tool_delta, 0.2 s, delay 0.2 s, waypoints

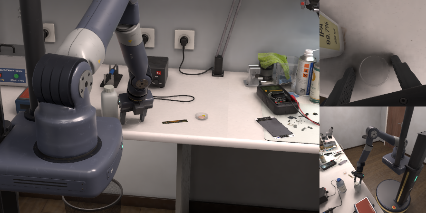R -87 847 1649, -14 91 40, 94 0 34, 60. Camera 862, 0 44 90, 100 -1 0

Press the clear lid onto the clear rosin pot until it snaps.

R500500500500499499462
